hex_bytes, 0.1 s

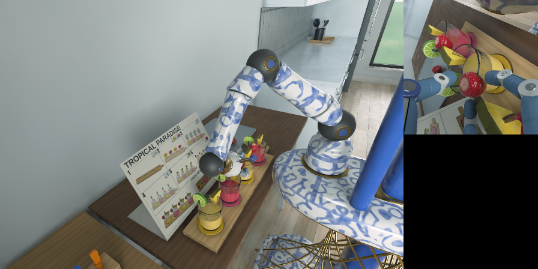R 126 566 700, 45 56 69, -30 83 -47, 43, tips 0 -30 147, 25 15 147, -26 14 147. Base. Camera 691, -2 52 85, 100 4 0

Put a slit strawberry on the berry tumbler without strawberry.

800800800800800800B1B800800800800800800800800800800800800
